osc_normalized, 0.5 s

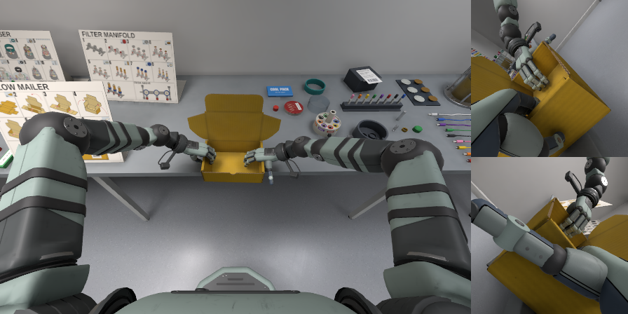R 537 -77 810, 5 29 -96, 14 95 29, 68, tips 100 -4 39, 17 77 105, 4 77 105, -10 77 102. L 539 115 835, 3 -17 -98, -9 98 -17, 15, tips 13 -33 101, 17 -59 105, 3 -61 104, -10 -63 102. Base. Head 0 55. Camera 124 2 1466, 57 0 -82, 0 -100 0

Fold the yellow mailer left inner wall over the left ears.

[0.000, 0.000, 0.000, 0.000, 0.000, 0.000, -0.69, 0.000, 0.000, 0.000, 0.000, 0.000, 0.000, 0.000, 0.000, 0.000, 0.000, 0.000, 0.000, 0.003, -0.001, 0.003, -0.292, -0.016, 0.007, 1.00, -0.003, -0.022, -0.009, 0.004, 0.045, -0.016, 0.003, 0.043, -0.014, -0.001, 0.026, -0.004, 0.000, 0.000, 0.000, 0.000, 0.000]
